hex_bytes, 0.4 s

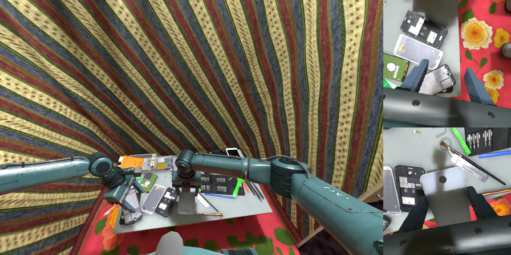R -18 614 340, 1 100 0, 100 -1 -5, 68. L -206 556 279, 34 94 -5, -15 0 -99, 64. Base. Camera 955, 0 61 79, 100 0 0

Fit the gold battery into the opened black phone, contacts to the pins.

8008008008008008006848008008008008008006C286C80F65D
